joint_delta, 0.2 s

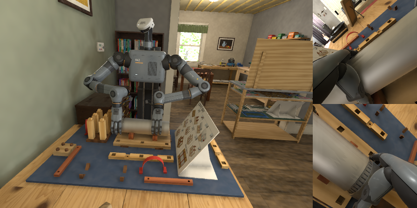R joints 22 49 -52 124 40 -89 62, 404 -130 819, -50 -2 -87, 87 4 -50, 96, tips 17 -29 114, 31 120 115, 6 121 116, -19 121 112. L joints 22 56 -77 129 -5 -76 92, 401 108 804, 1 1 -100, -100 -4 -1, 96, tips 6 4 122, 30 -111 119, 6 -107 124, -18 -111 118. Torso joints 680. Base. Camera 1332 159 1322, -94 -5 -34, -7 100 5

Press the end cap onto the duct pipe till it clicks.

R498501500500500502499500t500512505i499487508m500487508r501488508 L501503498498504508495486t499474502i501512504m501513501r502503501 B500500500
